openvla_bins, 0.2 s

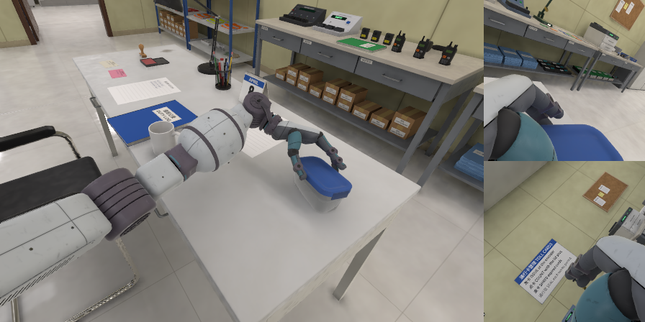R 330 90 123, 38 -66 65, 90 8 -44, 119, tips 21 -14 152, 30 130 154, 6 130 155. L 205 25 699, 25 92 -30, -96 19 -21, 94, tips 28 -11 154, 30 -130 154, 4 -121 155. Camera 1294, 4 -78 -63

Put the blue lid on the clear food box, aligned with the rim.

128 128 128 128 128 128 255 128 128 128 128 128 128 128 128 128 129 133 129 142 125 133 169 128 128 128 128 128 128 128 128 128
